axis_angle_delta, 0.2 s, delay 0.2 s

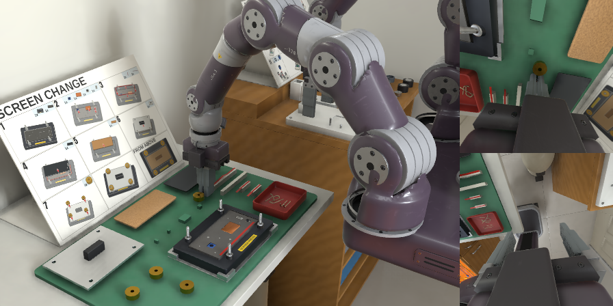R 345 -188 176, 0 0 -100, 0 -100 0, 94. L 491 75 24, 0 1 -100, 100 1 0, 3. Base. Camera -127 947 682, 47 -75 -47, -84 -54 1

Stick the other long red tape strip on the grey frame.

right position: 0.0 0.0 0.0; rotation: -0.88 0.48 0.00 0.1
left position: 0.0 -1.4 3.7; rotation: -0.42 -0.84 0.36 0.1; gripper: 0.0
base: 0.0 0.0 0.0
